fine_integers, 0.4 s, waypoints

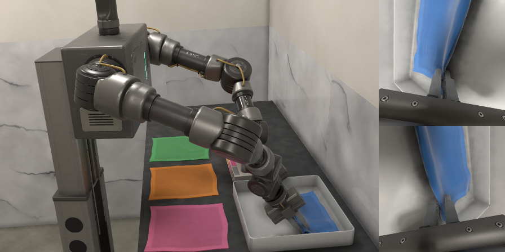R 619 -151 30, 58 8 -81, 80 11 59, 13. L 594 23 29, 58 8 -81, -80 -12 -59, 5. Base. Camera 415 -1339 855, -10 92 -38, 100 8 -5
61892,-15102,3006,17399,20052,6512,1253,59353,2341,2921,-19731,17086,-5599,532,0,0,0

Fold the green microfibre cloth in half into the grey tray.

59731,-15390,4092,17390,20028,6528,2963,57251,1995,4037,-19764,17118,-5593,2958,7,0,4
